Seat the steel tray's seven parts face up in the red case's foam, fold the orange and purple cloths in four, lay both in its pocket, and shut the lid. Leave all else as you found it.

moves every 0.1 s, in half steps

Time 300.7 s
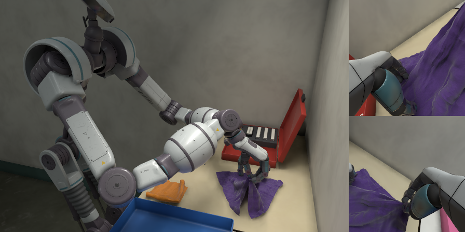C522 R574662495499600499594501466000t522554651i531570654m506567653e454642448 L587693545499600500405499532066t521485653i530399655m506399655e495656645

hold
L500502500
L500506500
L500508500
L500508500
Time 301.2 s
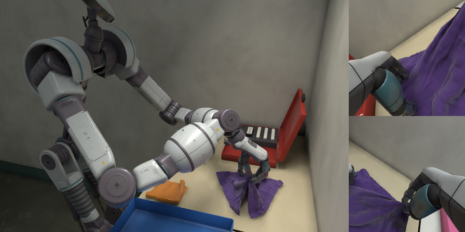C522 R574662495499600499594501466000t522554651i531570654m506567653e454642448 L587694544499600500405499532066t521485653i530399655m506399654e495656645

L498510501
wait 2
Lm500499501
Lt500498500i500501500m500500501
Lt500492500i500505500m500502501
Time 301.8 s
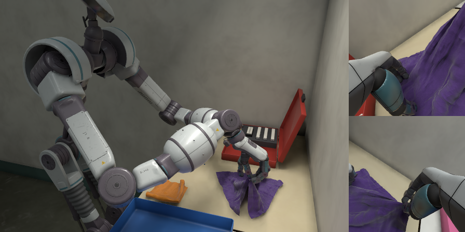C522 R574662495499600499594501466000t522554651i531570654m506567653e454642448 L587694544500600500405500532065t521485653i530399655m506399654e495656646

Lt501487499i500508500m500504500
Lt501487499i500509500m500505500
Lt500490499i500508499m500506500
Lt500495499m500505500
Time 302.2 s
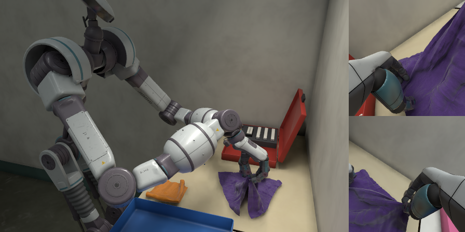C522 R574662495499600499594501466000t522554651i531570654m506567653e454642448 L587694544500600500405500532045t522472652i530408654m506404654e495656646

L498510501t499499500i500503500
Lt500505501i500498501m500500501
L498508501t499509501i500494501m500497501
Lt499510501i500493501
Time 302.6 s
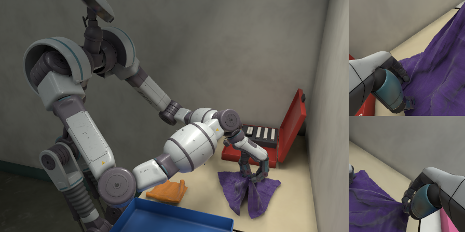C522 R574662495499600499594501466000t522554651i531570654m506567653e454642448 L587694544500600500405500532045t522474653i530410654m506406654e495656646

Lt500508500i500493500m500497501
Li500494500m500497501
Lt500501500i500494500m500497501
Lm500496501
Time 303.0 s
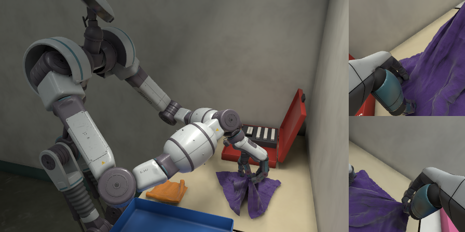C522 R574662495499600499594501466000t522554651i531570654m506567653e454642448 L587694544500600500405500532056t521481653i530403654m506405654e495656646

Lt500496500i500501500m500499501
Lt500492500i500505500m500501501
Lt501488498i500509499m500503500
Lt501487498i500509499m500503500
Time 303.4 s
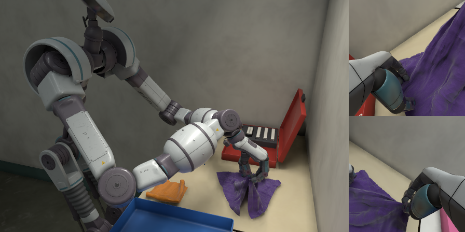C522 R574662495499600499594501466000t522554651i531570654m506567653e454642448 L587694544500600500405500532044t522472652i530409654m506407653e495656646

Lt501490498i500508499m500504500
Lt500497500i500503500
Lt499509502i500496501m500500502
L500500500500500500500i500494502m500498502
